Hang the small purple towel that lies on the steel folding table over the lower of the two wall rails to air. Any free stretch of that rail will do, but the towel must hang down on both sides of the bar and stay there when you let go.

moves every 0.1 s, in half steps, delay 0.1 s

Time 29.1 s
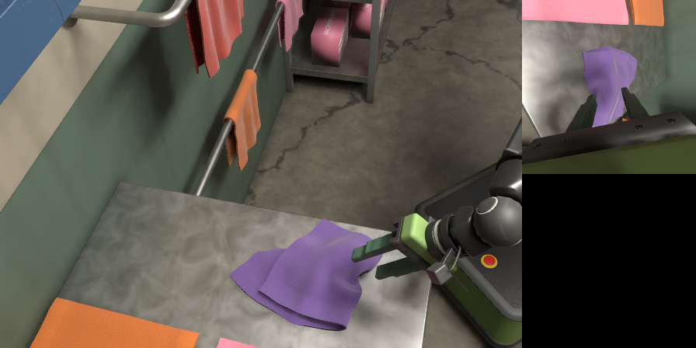C551 R528733387433572520431430520049e586685395

hold
hold
hold
R487512504496502493500
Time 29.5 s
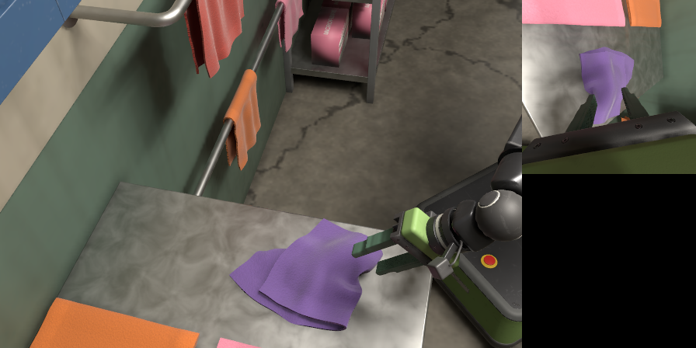C551 R528732387433572520431430520049e586683395

R473526509495506485500
R456542515491510473500
R447552520489512465500
R442554522486514462500
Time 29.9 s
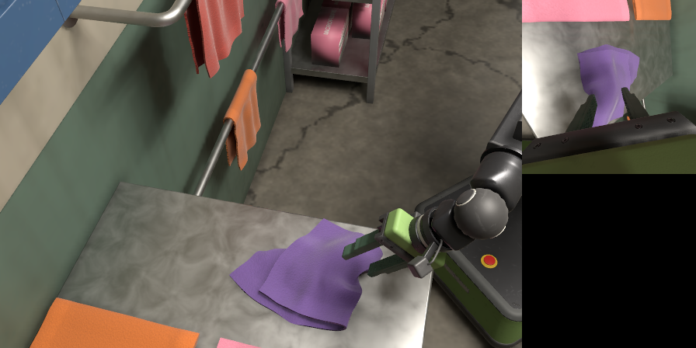C551 R522737389444580519424440526049e575683396

R439552521484514459500
R439548521482514460500
R438542520482514460500
R440534519480514461500
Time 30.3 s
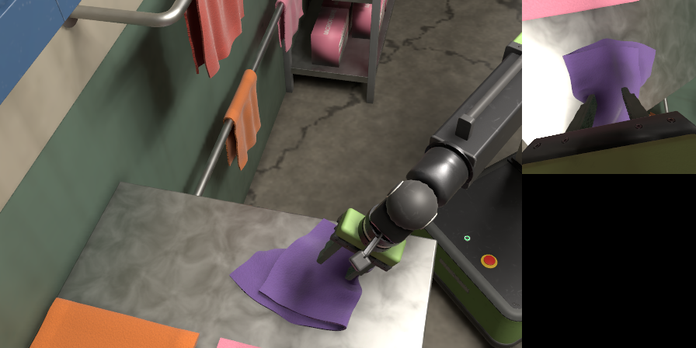C551 R512745393465592515415462537049e553683401

R440528519481514462500
R440524519481514462500
R440518519481514462500
R446512518481512467500
